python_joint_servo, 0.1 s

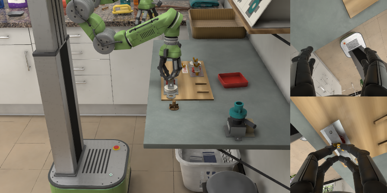R joints 4 6 16 93 101 162 128, 473 -253 56, -5 -11 -99, 89 -46 1, 7, tips 17 -11 147, 18 11 146, -18 5 146, -18 -6 145. L joints -10 -53 92 80 73 -162 141, 362 145 167, 0 -2 -100, -52 -85 2, 126, tips 18 74 147, 18 -74 147, -18 -74 147, -18 74 147. Torso joints 811. Base. Camera 458 -1664 726, -6 88 -48, 100 5 -3
right.servo_j([0.068, 0.103, 0.286, 1.623, 1.755, 2.821, 2.236])
right.gripper.move(0.007)
right.move_thumb(0.017, -0.011, 0.147)
right.move_index(0.018, 0.011, 0.146)
right.move_middle(-0.018, 0.005, 0.146)
right.move_ring(-0.018, -0.006, 0.145)
left.servo_j([-0.167, -0.934, 1.600, 1.393, 1.281, -2.821, 2.456])
left.gripper.move(0.126)
left.move_thumb(0.018, 0.074, 0.147)
left.move_index(0.018, -0.074, 0.147)
left.move_middle(-0.018, -0.074, 0.147)
left.move_ring(-0.018, 0.074, 0.147)
torso.move(0.811)
base.move(0.000, 0.000, 0.000)

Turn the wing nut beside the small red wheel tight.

right.servo_j([0.070, 0.105, 0.272, 1.630, 1.778, 2.795, 2.224])
right.gripper.move(0.005)
right.move_thumb(0.017, -0.012, 0.147)
right.move_index(0.018, 0.012, 0.146)
right.move_middle(-0.018, 0.006, 0.146)
right.move_ring(-0.018, -0.007, 0.145)
left.servo_j([-0.168, -0.933, 1.602, 1.390, 1.281, -2.822, 2.457])
